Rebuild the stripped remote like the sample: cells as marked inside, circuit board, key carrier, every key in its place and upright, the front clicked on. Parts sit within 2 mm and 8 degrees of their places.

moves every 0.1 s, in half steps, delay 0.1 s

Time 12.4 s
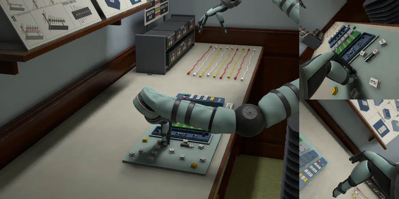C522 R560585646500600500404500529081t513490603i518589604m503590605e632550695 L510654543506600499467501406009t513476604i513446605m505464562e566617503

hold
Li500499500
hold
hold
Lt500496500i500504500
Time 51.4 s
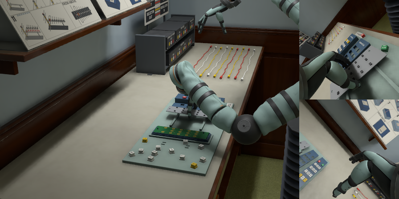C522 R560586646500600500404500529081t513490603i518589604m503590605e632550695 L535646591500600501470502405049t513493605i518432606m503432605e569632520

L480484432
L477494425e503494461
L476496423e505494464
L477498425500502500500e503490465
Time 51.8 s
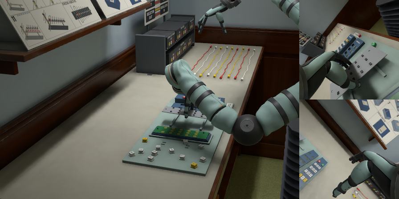C522 R560586646500600500404500529081t513490603i518589604m503590605e632550696 L531644579500600502469502405049t513493605i518432606m503432605e569630512

L477498425e503486465
L480498430e501486470
L483496442
L489496463
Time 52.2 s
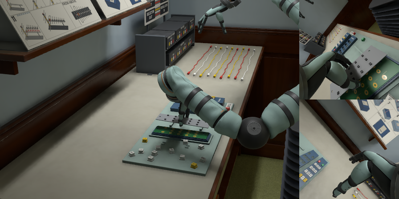C522 R560586646500600500404500529081t513490603i518589604m503590605e632549696 L525644562501600502468502405049t513493605i518432606m503432605e571627504

L498496486
L501496497498502501500
hold
hold
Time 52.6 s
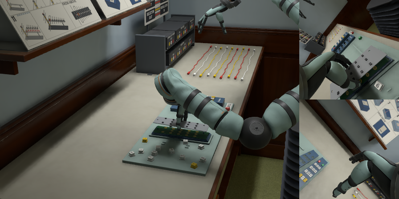C522 R560586646500600500404500529081t513490603i518589604m503590605e632549696 L523644557500600502467502405049t513493605i518432606m503432605e571626501

hold
hold
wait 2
L504516503
L504532505
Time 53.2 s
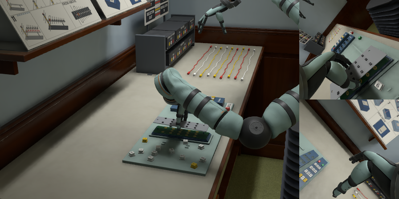C522 R560586646500600500404500529081t513490603i518589604m503590605e632549695 L523644558500600502467502406049t513493605i518432606m503432605e571626501

L504526503
L503512501
L502506499
L502506499
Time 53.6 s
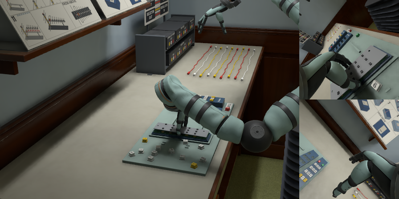C522 R560586646500600500404500529081t513490603i518589604m503590605e632549695 L523650558500600502467502406049t513493605i518432606m503432605e572629502

hold
hold
hold
L503484501
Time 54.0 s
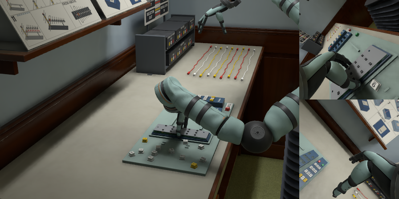C522 R560586646500600500404500529081t513490603i518589604m503590605e632549695 L523651558500600502467502406049t513493605i518432606m503432605e573630503

L503472501
L503468501
L503470501
hold
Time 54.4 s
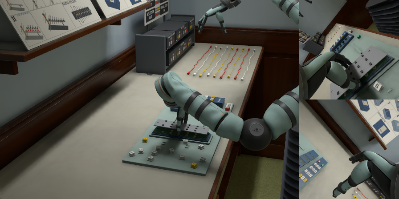C522 R560586646500600500404500529081t513490603i518589604m503590605e632549695 L523646558500600501467501406049t513493605i518432606m503432605e571627502

L504492500
hold
L502496499
L502500499
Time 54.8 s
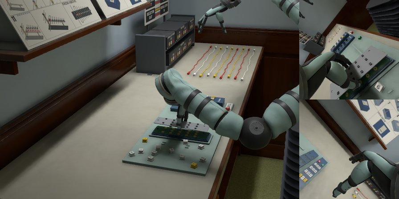C522 R560586646500600500404500529081t513490603i518589604m503590605e632549695 L524644558500600502467502406049t513493605i518432606m503432605e571626501

L502512499
L500524500e505520515
L500520500
L502512499
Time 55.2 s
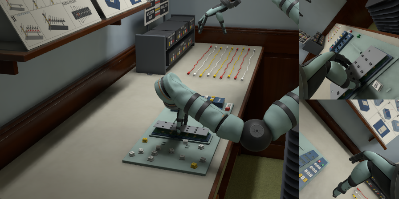C522 R560586646500600500404500529081t513490603i518589604m503590605e632549695 L523648558501600502467502406049t513493605i518432606m503432605e572628502

L504506498
L503506501
L503502501
hold
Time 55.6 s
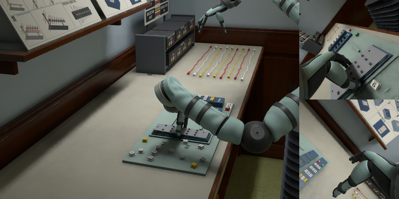C522 R560586646500600500404500529081t513490603i518589604m503590605e632549695 L523651558500600502467502406049t513493605i518432606m503432605e573630503

hold
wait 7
L502484499
L503472501
L503470501
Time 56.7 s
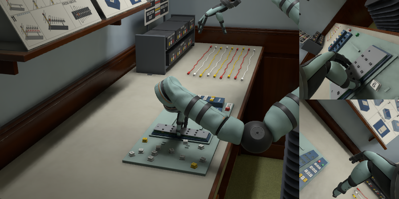C522 R560586646500600500404500529081t513490603i518589604m503590605e632550695 L523650558500600502467502406049t513493605i518432606m503432605e572630503

L503472501
L503480501
hold
hold
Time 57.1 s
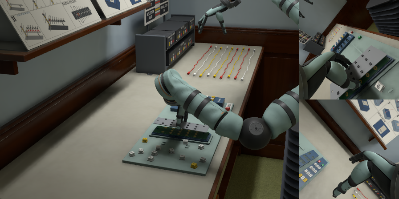C522 R560586646500600500404500529081t513490603i518589604m503590605e632549695 L523645558500600501467501406049t513493605i518432606m503432605e571627502

hold
L502512499
L501524497
L502520499
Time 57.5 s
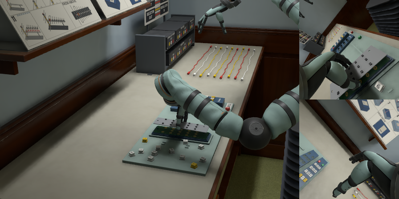C522 R560586646500600500404500529081t513490603i518589604m503590605e632550695 L523647558500600501467502406049t513493605i518432606m503432605e572628502

L503512501
L503508501
L502506499
hold
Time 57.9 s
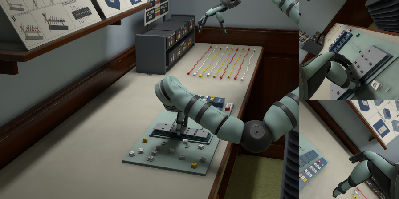C522 R560586646500600500404500529081t513490603i518589604m503590605e632550695 L523650558500600502467502406049t513493605i518432606m503432605e572629502

L502498499500498500500
hold
hold
L503498501t500498500i500501500m500501500
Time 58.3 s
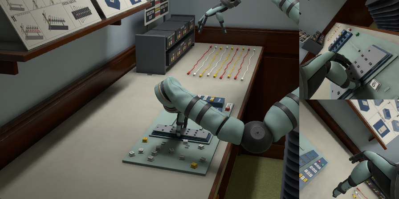C522 R560586646500600500404500529081t513490603i518589604m503590605e632550695 L523651558501600502468502405049t513493605i518432606m503432605e573630502

Lt500501500i500501500m500501500
Li500499500m500499500
Lt500502500i500498500m500498500
Lt500502500i500497500m500497500
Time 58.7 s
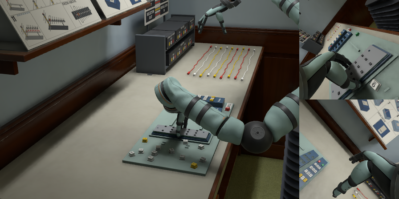C522 R560586646500600500404500529081t513490603i518589604m503590605e632550695 L523651558501600502468502405051t512494605i518431606m503431605e573630503

L502494499
L502488499t500501500i500496500m500497500
L504482500t500499500i500497500
L504470500t500499500m500498500
